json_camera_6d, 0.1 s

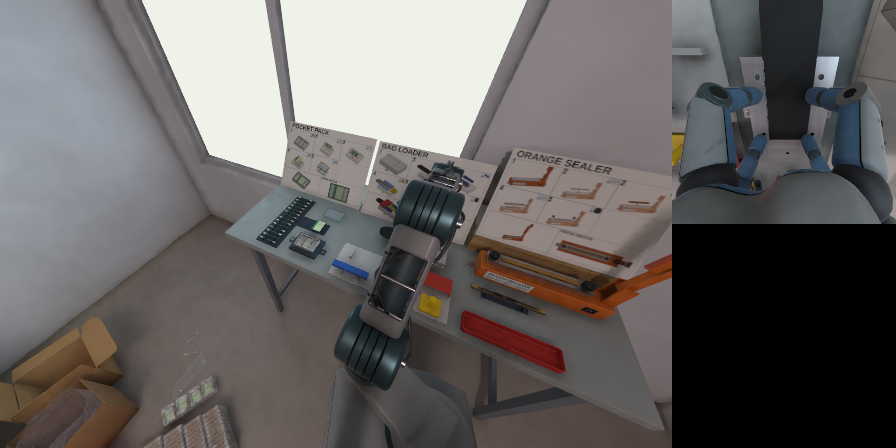R 300 60 804, 0 70 71, 95 -22 22, 82, tips 0 -51 157, 50 0 157, 0 50 157, -50 0 157. Base. Camera 1521, 0 -70 -71
{"arm": {"position": [0.300, 0.060, 0.804], "rotation": [-0.314, -0.676, 0.667, 0.949, -0.224, 0.221], "gripper": 0.082, "thumb": [0.000, -0.051, 0.157], "index": [0.050, 0.000, 0.157], "middle": [0.000, 0.050, 0.157], "ring": [-0.050, 0.000, 0.157]}, "base": [0.000, 0.000, 0.000]}

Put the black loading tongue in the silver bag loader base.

{"arm": {"position": [0.288, 0.047, 0.784], "rotation": [-0.314, -0.676, 0.666, 0.949, -0.225, 0.220], "gripper": 0.059, "thumb": [0.000, -0.038, 0.157], "index": [0.039, 0.000, 0.157], "middle": [0.000, 0.038, 0.157], "ring": [-0.038, 0.000, 0.157]}, "base": [0.000, 0.000, 0.000]}
